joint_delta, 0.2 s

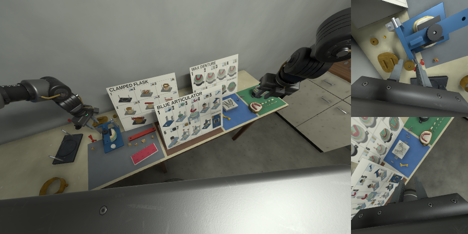R joints 130 62 -125 128 -79 -5 -4, 464 -435 342, 32 -14 -94, -40 -92 0, 26. L joints 95 48 -129 84 -55 6 -158, 528 449 115, 0 0 -100, -96 27 0, 34. Torso joints 891. Base. Camera 121 -7 725, 56 -5 -83, -9 -100 0

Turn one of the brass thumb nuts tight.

R500501500501500500500500 L501501500501501500498507 B500500500
